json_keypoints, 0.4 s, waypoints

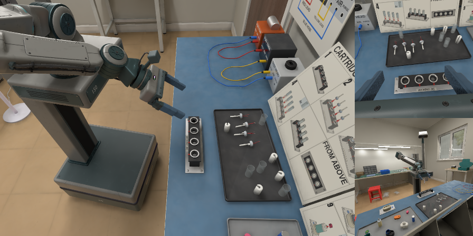R 502 -118 185, 78 14 -62, 18 -98 0, 110. Base. Camera 617 -579 652, -18 63 -76, 97 22 -4
{"arm": {"points": [409.2, -135.5, 259.1, 490.3, -54.5, 185.0, 514.2, -182.3, 185.6]}, "base": [0.0, 0.0, 0.000]}

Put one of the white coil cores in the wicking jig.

{"arm": {"points": [437.2, -112.9, 241.7, 518.5, -35.4, 166.4, 540.5, -158.4, 167.1]}}
